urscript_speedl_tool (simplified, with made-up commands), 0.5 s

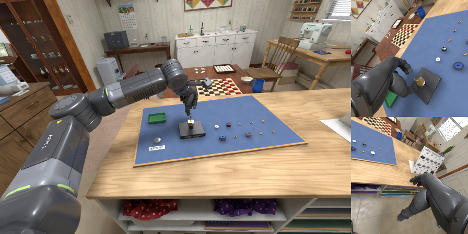R 411 192 66, 0 100 0, 52 0 86, 96, tips 15 -12 123, 21 106 124, 4 106 125, -13 107 122, -28 104 102. L 39 348 517, 0 100 0, -41 0 -91, 38, tips 15 -20 124, 23 -74 125, 7 -73 125, -10 -40 66, -21 -39 59. Base. Head 31 29. Camera 492, -5 60 80, 100 8 0

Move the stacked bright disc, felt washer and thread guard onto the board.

right: speedl(in_tool([0.000, 0.000, 0.000, 0.00, 0.00, 0.00]), a=5)
right: rq_move(0)
right: set_thumb([0.000, 0.000, 0.000])
right: set_index([0.000, 0.000, 0.000])
right: set_middle([0.000, 0.000, 0.000])
right: set_ring([0.000, 0.000, 0.000])
right: set_little([0.000, 0.000, 0.000])
left: speedl(in_tool([-0.001, -0.001, 0.074, 0.00, 0.00, 0.00]), a=5)
left: rq_move(154)
left: set_thumb([0.000, 0.000, 0.000])
left: set_index([0.000, 0.000, 0.000])
left: set_middle([0.000, 0.000, 0.000])
left: set_ring([0.000, 0.000, 0.000])
left: set_little([0.000, 0.000, 0.000])
set_base([0.000, 0.000, 0.000])
set_head([0.00, 0.00])
